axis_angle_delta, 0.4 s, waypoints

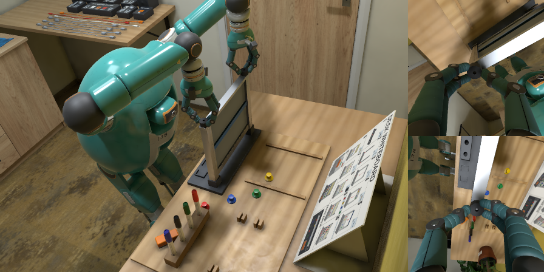R 398 -121 304, 2 2 -100, 97 24 2, 16, tips 0 -17 145, 12 14 146, -12 17 146. L 395 160 303, -1 1 -100, -57 -82 0, 17, tips 0 17 145, 12 -19 146, -12 -16 146. Base. Camera 901 -824 980, -45 61 -65, 86 48 -14

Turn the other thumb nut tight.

right position: 0.1 0.1 0.0; rotation: 0.02 0.01 -1.00 22.8; gripper: 0.0; thumb: 0.0 2.8 -1.5; index: 0.0 -2.0 -0.9; middle: 0.0 -2.4 -1.0
left position: -0.1 0.0 0.0; rotation: -0.01 0.00 -1.00 22.3; gripper: 0.1; thumb: 0.0 -2.7 -1.4; index: 0.0 2.5 -1.2; middle: 0.0 2.0 -0.9
base: 0.0 0.0 0.0
